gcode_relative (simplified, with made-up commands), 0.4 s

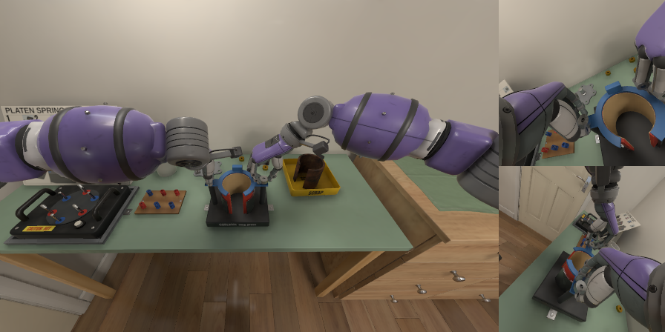R 513 -45 951, 0 -1 -100, 6 100 -1, 15, tips 13 32 123, 24 62 124, 5 63 124, -10 40 61. L 512 117 951, 0 1 -100, -96 -27 0, 16, tips 15 -31 124, 23 -64 124, 6 -62 123, -10 -40 60. Base. Head 0 42. Camera 174 -1 1304, 74 0 -67, 0 -100 0

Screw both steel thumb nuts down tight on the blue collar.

T1 G91 G1 X-0.1 Y-0.1 Z-0.5 A-0.2 B-0.1 C-35.0 S0.8
T1 M100 (thumb) -0.4 -16.0 9.3
T1 M100 (index) 0.4 8.6 4.1
T1 M100 (middle) 0.5 9.0 3.7
T1 M100 (ring) 0.0 1.0 -3.9
T2 G91 G1 X-0.1 Y-0.2 Z-0.1 A0.0 B0.2 C-35.4 S1.5
T2 M100 (thumb) -2.2 5.6 3.0
T2 M100 (index) -0.3 -1.7 0.8
T2 M100 (middle) -0.1 -2.3 2.0
T2 M100 (ring) 0.0 -1.0 -1.4
